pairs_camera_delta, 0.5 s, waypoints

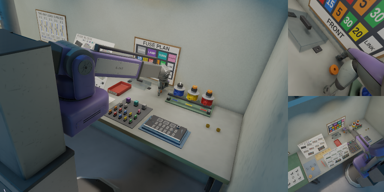R 120 -39 1390, -10 87 49, 23 -46 86, 92, tips 15 -7 122, 24 100 120, 7 101 123, -9 32 78, -18 33 70. Base. Camera 656, 10 -86 -49

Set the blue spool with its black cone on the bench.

position x=+11 y=-34 z=-23 rotation rx=-0.3 ry=+2.6 rz=+1.5 grip=+1 thumb thumb_x=+0 thumb_y=+0 thumb_z=+0 index index_x=+0 index_y=+0 index_z=+0 middle middle_x=+0 middle_y=+0 middle_z=+0 ring ring_x=+0 ring_y=-1 ring_z=-1 little little_x=+0 little_y=+0 little_z=+0 | base forward=+0 left=+0 turn_left=+0.0
